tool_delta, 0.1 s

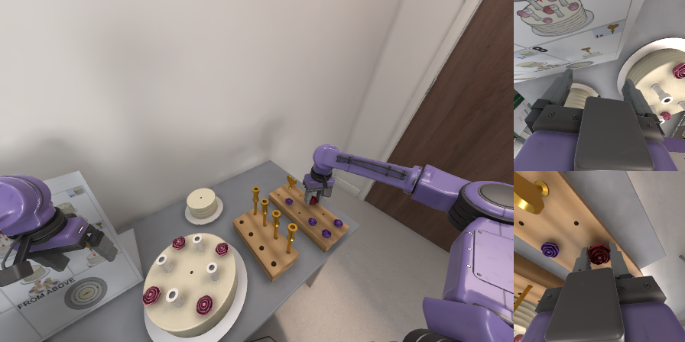R 223 522 457, 0 100 0, 99 0 12, 37. L -405 420 184, 0 100 0, 98 0 21, 94. Base. Camera 592, 0 63 77, 100 0 0

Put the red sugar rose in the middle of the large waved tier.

R495491453500500500498 L500500500 B500500500
